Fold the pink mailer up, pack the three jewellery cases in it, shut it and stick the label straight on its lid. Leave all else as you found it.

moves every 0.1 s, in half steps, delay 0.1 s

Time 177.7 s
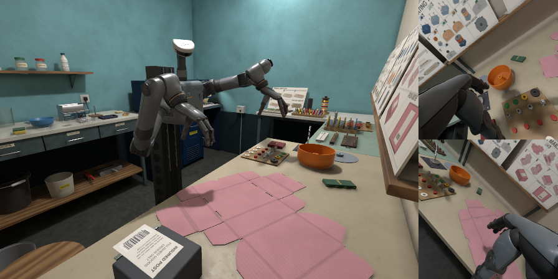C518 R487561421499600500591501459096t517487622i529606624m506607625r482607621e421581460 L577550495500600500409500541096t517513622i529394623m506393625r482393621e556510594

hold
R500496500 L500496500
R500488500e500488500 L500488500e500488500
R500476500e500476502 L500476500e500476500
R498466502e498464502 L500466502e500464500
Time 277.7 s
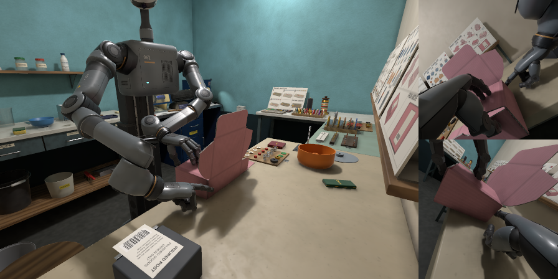C518 R483605373524596510588473539000t535577595i533641598m506540565r487538559e391533412 L479583414543587476424550542060t517492624i527415625m506416625r484415621e490533508

Ri500500499 L502502498500502500500t501497500
Ri501504495
Ri501505495
hold
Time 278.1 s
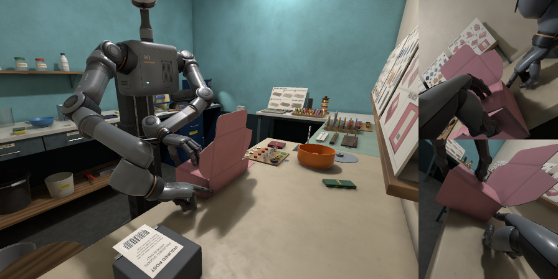C518 R483605373524596511588473540000t535577595i533639601m506540565r487538559e392533411 L480583413543587476425550543060t517491624i527415625m506415624r484415621e491532508

Ri501504495
R500498502i501504495 Lt500497500
Ri501504494 L502504500500500502500m500501501
Ri501504494 L502508498504500506500
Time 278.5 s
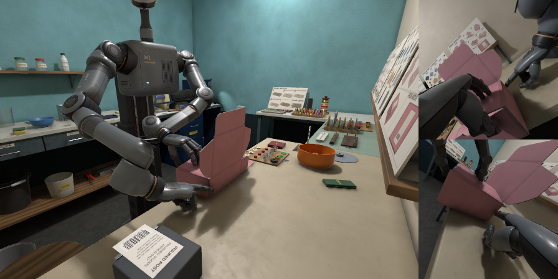C518 R483606373524597511588474540000t535577595i533643596m506540565r487538559e392533411 L480583413543587476425550543060t517491624i527415625m506415624r484415621e491532508

Ri501504494 L504512498505500510500
Ri501504494 L504516498505500512500m500501500e504496498
L504518498505500512500e506490494
Ri501504494 L504516498507500511500e506490494
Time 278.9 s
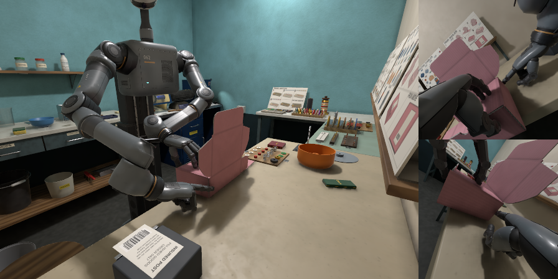C518 R482606373524597510588474539000t535577595i534645594m506540565r487538559e392533411 L480585413538590479422543544059t517490624i527415625m506415625r484415621e491532508

L504514498505500508500i500501500e504494494
Lt501500500
Ri500504494 Li500502500
hold
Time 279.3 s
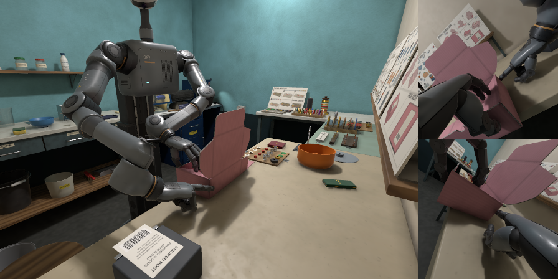C518 R482606373524597510588474539000t535577595i534646592m506540565r487538559e392533411 L481587413533593481419538545058t517489624i527414625m506416625r484415621e492530507

Ri500503494 Li500503500
R502498498i500502496 Lt500501500
R508496495500502500500
R511496491498504502500i500503495 Lt499501500
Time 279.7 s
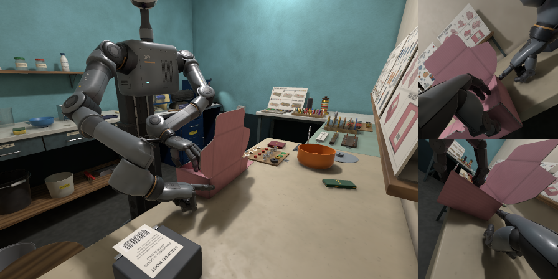C518 R483606373524597510588474539000t535577595i534648590m506540565r487538559e392533411 L481587413533593481419538545059t517490624i527414625m506416625r484415621e492530507

R511496489498504502500i500501499
R503498486500508502500i500499501 Li500504500
R487498483500520504500i500497504e470496496
R469496484498522504500i499496505e444494498
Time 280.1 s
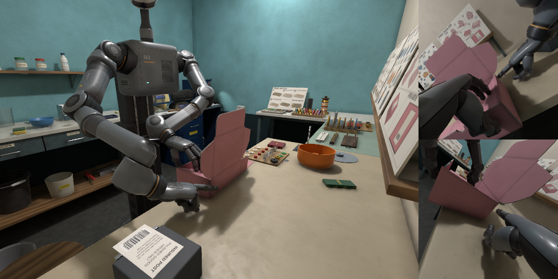C518 R484605371523597509590476536001t535577595i534648590m506540565r487538559e394532411 L481587413533593481419538545060t517491624i527414625m506416625r484415621e492530507

R451490488498516504500i499496505e436490499 Li500504500
R441480490498504506500
R434474491497492508500 Li500505500
R440466498497480510500
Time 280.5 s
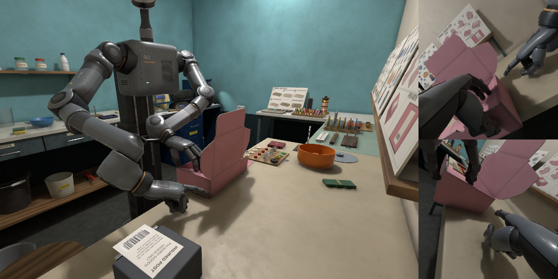C518 R474602368520598504595480526000t535577595i533643596m506540565r487538559e381529410 L481587413533592481419538545060t517491624i527414625m506416625r484415621e492530507

R451456507497474510500
R479442519497470508500
R513432537500466504500
R539426549502464502500 Li499506501
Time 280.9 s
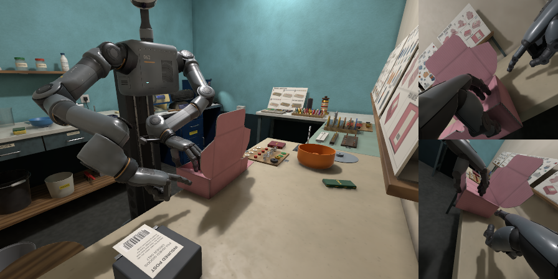C518 R464592369512599504590487542000t535577595i533643596m506540565r487538559e373523408 L481587413533592481419538545060t517491624i527415624m506416625r484415621e492530507

R546426551502464502500
R546426551502464500500
R544426551502464500500
R535444541500474500500e533482482
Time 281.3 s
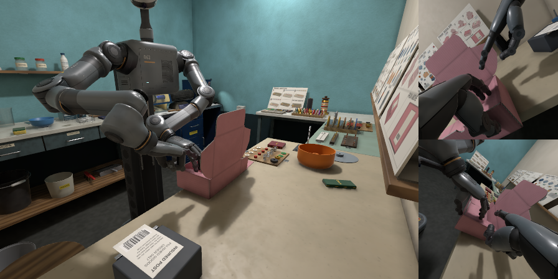C518 R473576380510599508575487565000t535577595i533643596m506540565r487538559e379519404 L481587413533592481419538545060t517491624i527415625m506416625r484415621e492530507

R517474519500488500500 Li499506499
hold
hold
hold
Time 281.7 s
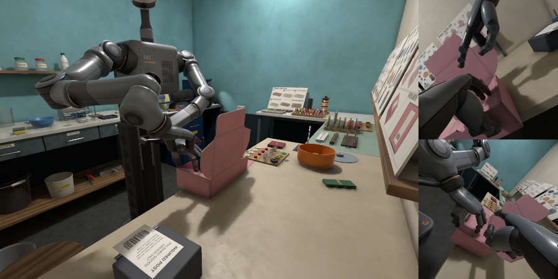C518 R478569386509599509566487574000t535577595i533643596m506540565r487538559e383517402 L481587413533592481419538545059t517491624i527416625m506416625r484415621e492530507

hold
Li500505500
R500500500
hold
R498498500
Li500504500
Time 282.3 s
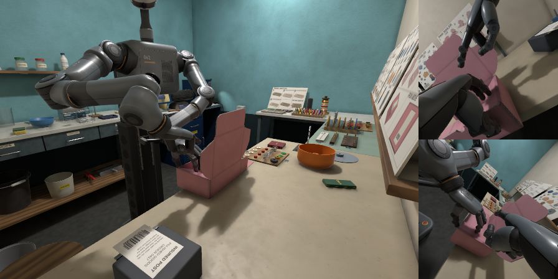C518 R478569386509599509567487573000t535577595i533643596m506540565r487538559e383517402 L481587413533593481419538545059t517491624i527416625m506416625r484415621e492530507

R500500500
Lt501499500
Rt500493508i499495506m500499504r500500501
Rt497473523i498487514m500501523r501497514
Rt490436531i497472523m500527552r500510545
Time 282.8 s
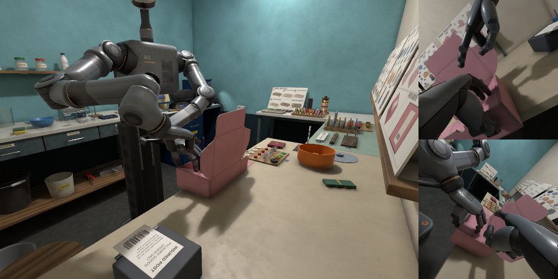C518 R478568386509599509567487573000t535574599i533640599m506539567r487537560e382517402 L481587413533593481419538545059t517491624i527416625m506416625r484415621e492530507

Rt486425521i497471520m500559554r497547560 Lt499500500
Rt485443507i498480512m500558535r495564547
Rt489463496i499488506m500539510r495560518
Rm500520500
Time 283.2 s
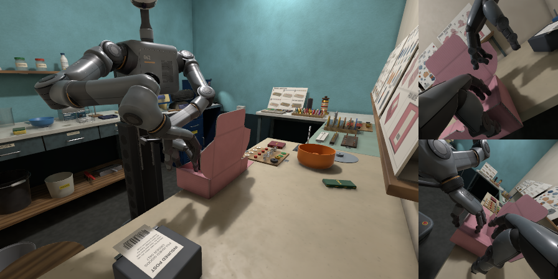C518 R478568386509599509567487573085t521501625i530611621m506593625r484585623e382517402 L481587413533593481419538545059t516491624i527416625m506416625r484415621e492530507

Rt498490497r499514498
hold
hold
hold
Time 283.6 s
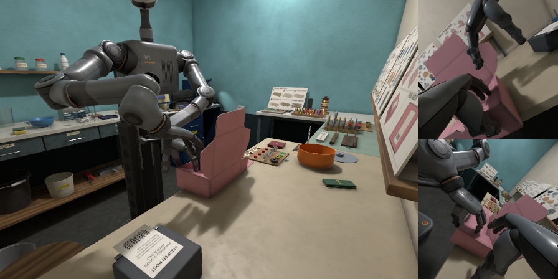C518 R478568386509599509567487573096t517487622i529607623m506606625r482607621e382517402 L481587413533593481419538545059t516491624i527416625m506416625r484415621e492530507

hold
hold
hold
hold
hold
hold
hold
hold
hold
Li500504500
hold
hold
hold
hold
hold
hold
Li500503500
hold
hold
hold
Lt501500500
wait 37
R508504507502498500500t500509502i499493502m500498500r500498500
R517508511502496498500t500515502i499488502m500493500r501492500
R521510514502496498500t500518502i499485501m500489500r501489500
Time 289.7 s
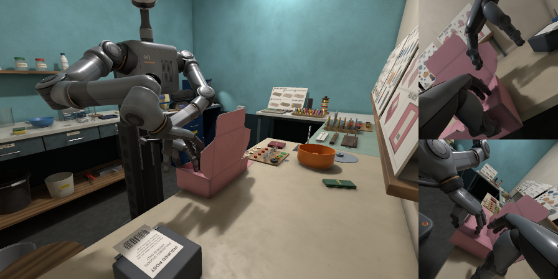C518 R479569387509599511566486574096t517491623i529603624m506606625r482606621e383517402 L481587413533593481419538545060t517491624i527415625m506416625r484415621e492530507

R519510513502496498500t500513501i499489500m500489500r501489500 Li500504501
R519510513504496498500t500511500i499491500m500489500r501489500
R519510513504496498500t500511500i499489500m500489500r501489500
R519510513502496498500t500505500i499490500m500488500r501489500
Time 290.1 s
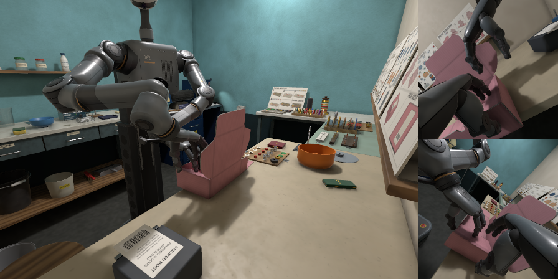C518 R483571390510599513563483576065t517509624i527588625m506592625r483591621e387519403 L481587413533593481419538545060t517491624i527416625m506416625r484415621e492530507

R517512513502498498500t500504500i499492500m500488500r501489500
R515514513502498496500m500495500r500495500 Li500503499
R515516511m500496500r500495500
R513518509502498498500t500502500
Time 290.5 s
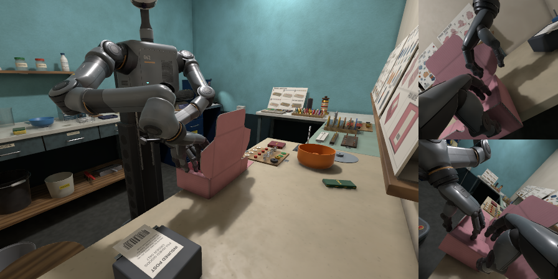C518 R487574393512598515561481577049t517514624i526578625m506580625r484580621e391521403 L481587413533593481419538545059t517491624i527416625m506416625r484415621e492530507

R509522509t500503499i500497499m500497499
R508524507500498500500t500501500i500500499m500499500
R506524506
R504524504i500502500
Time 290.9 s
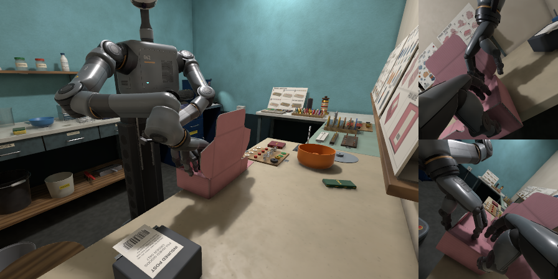C518 R489579395512598516560480577045t517516624i526576624m506578625r485578621e394524405 L481588413533593481419538545060t517491624i527416625m506416625r484415621e492530507

R504524504
R504522502
R502522500
R500522500
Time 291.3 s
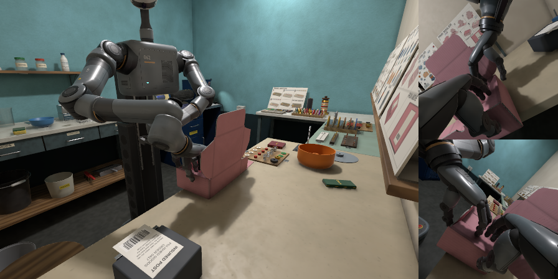C518 R490584396512598516560480578046t517515624i526578624m506578625r485578621e395526406 L481588413533593481419538545060t517491624i527416625m506416625r484415621e492530507

R500522500
R500522500
R500522500
R498524498
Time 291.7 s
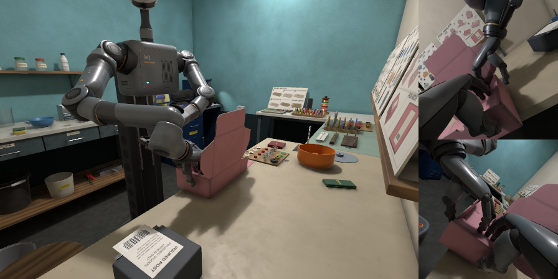C518 R490588396512598516560480578047t517515624i526578624m506579625r485578621e397527407 L481588413533593481419537545058t517491624i527418625m506416625r484415621e492530507

R498524498 Li500498500
R500516500m500498499 Li500497500
hold
hold
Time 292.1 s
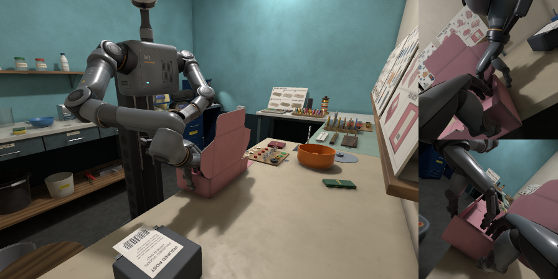C518 R490592396512598516560480578047t517515624i526578624m506578624r485578621e398528408 L481588413532593482419537546059t517491624i527416625m506416625r484415621e492530507

R498502498r500500499
Rt500503499m500500501r500497499
R496504498494500506500t500506499i500501500r500495500
R496508500487498509500m500501500
R496508502485498511500t500504500r500501500
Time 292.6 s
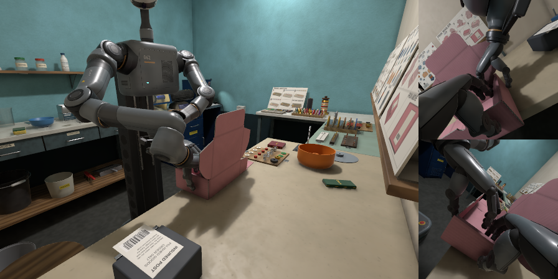C518 R489592396510599513560484578043t517519623i526579624m506579625r485575621e398528408 L481588413532593482419537546059t517491624i527416625m506416625r484415621e492530507

R496508502485498513500t500503500 L500498502
R496510502485498513500t500503500 L498488506500502498500
R496510502485498511500 L497476512498506498500m500499499
Rt500504499i500496500m500498500r500499500 L497470514498508498500m500499500
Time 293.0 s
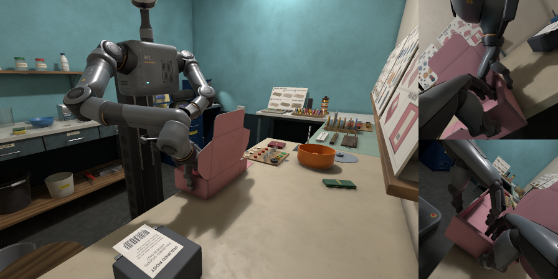C518 R488594396501600502559498580041t517522623i527579624m506580624r485577621e398527407 L481586414533592481420538546059t517491624i527416625m506416625r484415621e493530507

L495468516498508498500
Rt500504499 L495470516498508496500
Rt500504500i500496500m500498500 L495470514498508496500
Rt500505500r500499500 L495470514498506498500e522486506
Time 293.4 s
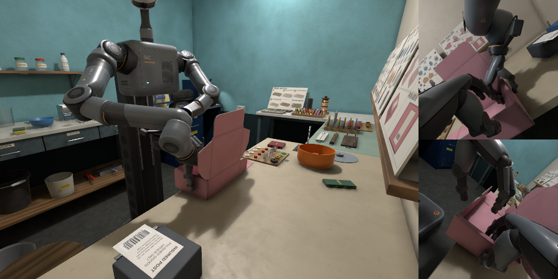C518 R488595395499600500559501581038t517524623i526578625m506578624r485576621e398527407 L480579417534591477424541551060t517491624i527416625m506415625r484415621e499529511

Rt501506499i500495500m500497500 L497472514498506498500
R500500500t501508498i500494499 L499484508500504498500
Rt501509498i500493499m500496499r500499500
Rt501509498i500493499m500496499
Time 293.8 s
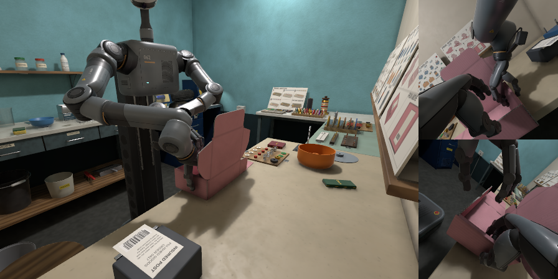C518 R488595395499600500559501581033t517527623i526575625m506576624r485576621e398526407 L479574419534591475427542553060t517491624i527416625m506415625r484415621e503527512

Rt501509498i500493499m500496499r500498500 L498500500
Rt501509498i500493499m500497500
Rt500509498i500493499m500496500r500498500 L500500502
R500498502t500509498i500492499m500496500r500498500
